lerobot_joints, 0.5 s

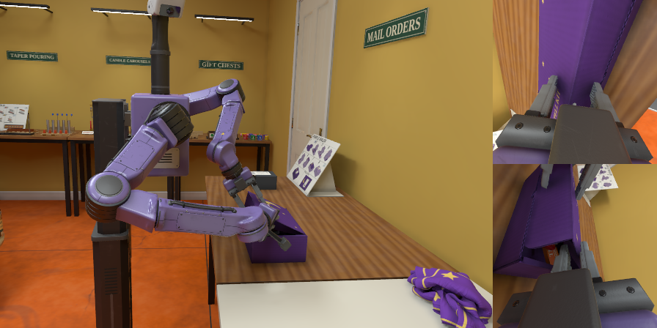R joints 126 139 32 122 -35 -63 -144, 359 -303 929, 55 79 -26, 43 1 90, 20. L joints 112 -21 66 102 -83 -82 57, 342 -167 932, 53 -7 -84, -84 9 -54, 57. Torso joints 786. Base. Camera 3 -1314 1306, 25 95 -19, 97 -25 4
{"right_j1.pos": 126.3, "right_j2.pos": 138.7, "right_j3.pos": 32.1, "right_j4.pos": 122.1, "right_j5.pos": -34.7, "right_j6.pos": -62.8, "right_j7.pos": -143.5, "right_grip.pos": 21, "left_j1.pos": 112.3, "left_j2.pos": -21.0, "left_j3.pos": 66.2, "left_j4.pos": 102.0, "left_j5.pos": -82.6, "left_j6.pos": -82.3, "left_j7.pos": 56.6, "left_grip.pos": 60, "t1.pos": 786.1, "forward.pos": 0.0, "left.pos": 0.0, "turn_left.pos": 0.0}

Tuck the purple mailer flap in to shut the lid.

{"right_j1.pos": 114.9, "right_j2.pos": 138.8, "right_j3.pos": 45.4, "right_j4.pos": 120.6, "right_j5.pos": -21.3, "right_j6.pos": -71.8, "right_j7.pos": -145.8, "right_grip.pos": 21, "left_j1.pos": 106.4, "left_j2.pos": -17.7, "left_j3.pos": 68.4, "left_j4.pos": 100.1, "left_j5.pos": -79.4, "left_j6.pos": -83.8, "left_j7.pos": 50.9, "left_grip.pos": 60, "t1.pos": 785.8, "forward.pos": -0.1, "left.pos": 0.0, "turn_left.pos": 0.0}
